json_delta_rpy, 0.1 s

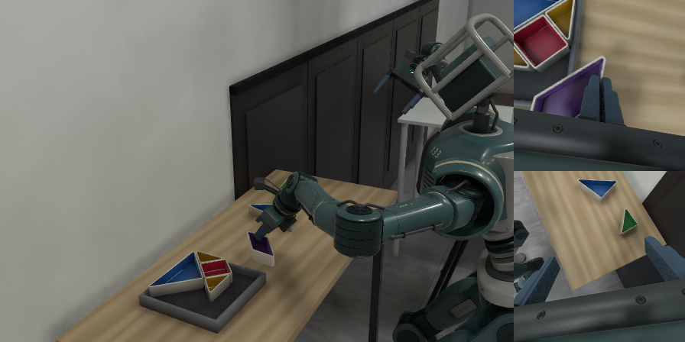R 315 -380 321, 51 54 -67, 86 -36 36, 110. L 520 236 114, 59 -13 -80, -21 -98 0, 3. Base. Camera -2 1430 841, 37 -84 -39, -92 -39 -3

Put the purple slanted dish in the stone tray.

{"left": {"position": {"x": 0.6, "y": 13.8, "z": -1.0}, "rotation": {"roll": -0.2, "pitch": 0.2, "yaw": -3.8}, "grip": 0.00}}
